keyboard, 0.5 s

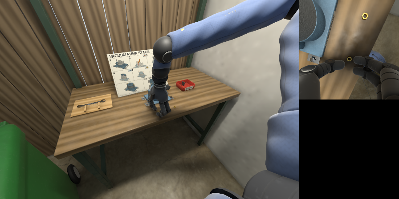R 46 457 443, -1 100 0, 63 0 -78, 20, tips 0 -22 158, 15 20 160, -15 20 160. Base. Head -13 39. Camera 474, 0 63 77, 100 0 0

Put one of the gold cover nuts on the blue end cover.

> f11 w1 e1 x1
